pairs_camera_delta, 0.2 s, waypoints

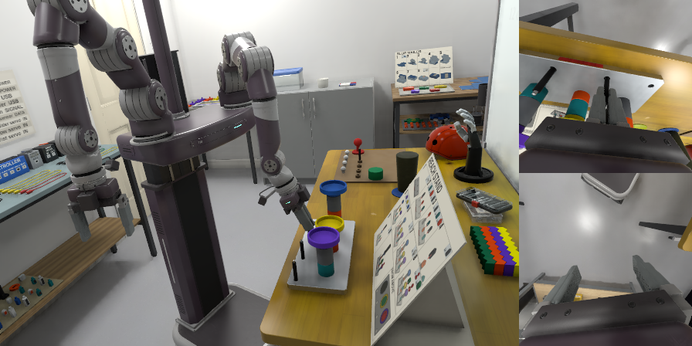R -351 136 822, 13 92 36, 99 -12 -4, 94. L 148 156 1073, 49 84 21, 30 -39 87, 9. Base. Camera 1364, -13 -92 -37

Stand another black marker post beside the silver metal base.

R: position x=+0 y=+0 z=+0 rotation rx=-0.1 ry=+0.0 rz=+0.0 | L: position x=+1 y=+3 z=+2 rotation rx=-0.3 ry=+0.1 rz=-0.1 grip=-9 | base forward=+0 left=+0 turn_left=+0.0
